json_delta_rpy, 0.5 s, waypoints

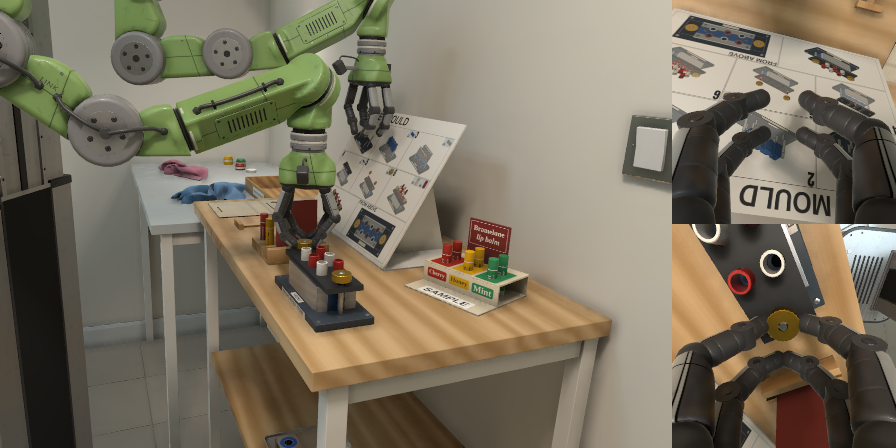R 450 -18 75, 0 0 -100, -99 -10 0, 19, tips 18 -18 145, 18 17 146, -18 4 145, -18 -6 145. L 524 281 234, 0 0 -100, -65 76 0, 23, tips 18 19 147, 18 -20 146, -18 -19 146, -18 19 146. Base. Camera 601 -901 346, -11 96 -26, 99 12 4

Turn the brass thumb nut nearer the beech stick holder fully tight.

{"right": {"position": {"x": 6.5, "y": 0.1, "z": 1.2}, "rotation": {"roll": 0.2, "pitch": -0.3, "yaw": -18.4}, "grip": 0.03, "thumb": {"thumb_x": 0.2, "thumb_y": 25.2, "thumb_z": -12.7}, "index": {"index_x": 0.0, "index_y": -38.0, "index_z": -21.9}, "middle": {"middle_x": 0.0, "middle_y": -35.4, "middle_z": -25.6}, "ring": {"ring_x": 0.0, "ring_y": 34.8, "ring_z": -24.7}}, "left": {"position": {"x": -0.1, "y": 0.0, "z": 0.0}, "thumb": {"thumb_x": 0.0, "thumb_y": -0.6, "thumb_z": 0.0}, "index": {"index_x": 0.0, "index_y": -0.2, "index_z": 0.0}, "middle": {"middle_x": 0.0, "middle_y": 0.3, "middle_z": 0.2}, "ring": {"ring_x": 0.0, "ring_y": -0.4, "ring_z": 0.1}}, "base": {"forward": 0.0, "left": -0.1, "turn_left": 0.0}}
